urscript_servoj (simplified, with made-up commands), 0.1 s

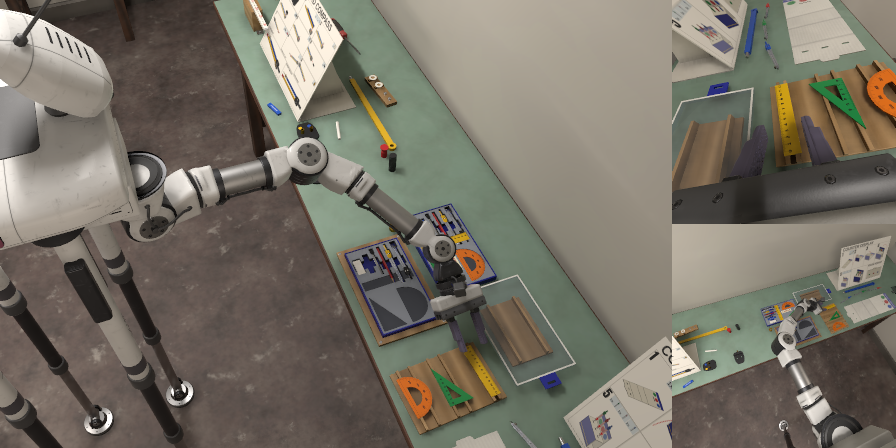R joints -11 89 118 64 13 32 82, 845 -380 837, 5 -82 -57, -100 -6 1, 42. Torso joints 652. Base. Camera 322 -977 2186, 20 59 -78, 94 -34 -1
servoj([-0.1837, 1.5583, 2.0597, 1.1142, 0.2309, 0.5661, 1.4388])
rq_move(157)
set_torso([0.652])
set_base([0.000, 0.000, 0.0000])

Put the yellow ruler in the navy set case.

servoj([-0.1849, 1.5533, 2.0594, 1.1135, 0.2332, 0.5623, 1.4422])
